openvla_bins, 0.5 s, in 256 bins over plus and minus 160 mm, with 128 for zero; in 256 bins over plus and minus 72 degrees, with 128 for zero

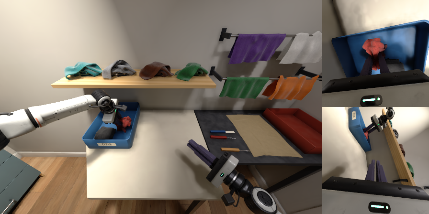R 139 168 489, -63 -47 61, 30 -88 -37, 7. L -259 93 686, 0 51 86, -1 86 -51, 21. Base. Head 0 38. Camera 577, 0 -79 -61

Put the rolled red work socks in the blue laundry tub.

128 128 128 128 128 128 17 104 107 139 148 128 128 35 128 128 128 128 128
